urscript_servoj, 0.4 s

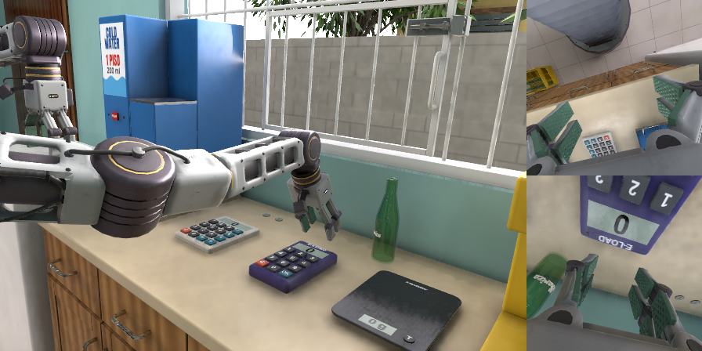R joints 75 26 -60 38 -121 65 -172, 875 -365 73, 47 -1 -88, -1 100 -1, 60. L joints 102 34 -83 115 105 -98 83, 428 40 245, 0 0 -100, 0 100 0, 112. Torso joints 272. Camera 111 -847 428, 73 64 -26, 67 -74 4
servoj([1.3050, 0.4541, -1.0460, 0.6574, -2.1113, 1.1280, -3.0071]) # right
rq_move(119) # right
servoj([1.7850, 0.5980, -1.4538, 2.0137, 1.8310, -1.7070, 1.4458]) # left
rq_move(0) # left
set_torso([0.272])

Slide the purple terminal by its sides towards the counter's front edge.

servoj([1.4125, 0.4530, -1.4557, 0.5809, -1.7732, 0.9426, -2.9952]) # right
servoj([1.7800, 0.5991, -1.4583, 2.0173, 1.8245, -1.7017, 1.4466]) # left
set_torso([0.277])
